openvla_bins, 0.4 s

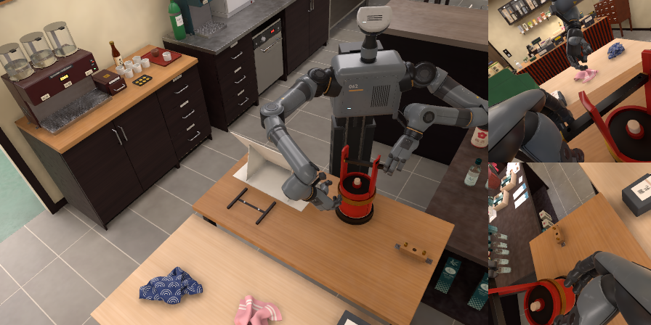R 328 105 1382, 52 -33 79, 46 88 7, 43, tips 17 17 123, 26 76 125, 6 77 125, -13 40 67. L 561 17 1433, -3 70 71, 60 -56 57, 32, tips 17 -22 123, 26 -72 125, 6 -71 125, -13 -40 67. Base. Camera 1361, -12 -72 -68

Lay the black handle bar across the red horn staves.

128 128 128 128 128 128 114 128 128 128 128 128 128 128 128 128 128 128 128 125 127 126 124 126 117 85 128 128 128 128 128 127 128 128 128 128 128 128 128 128 128
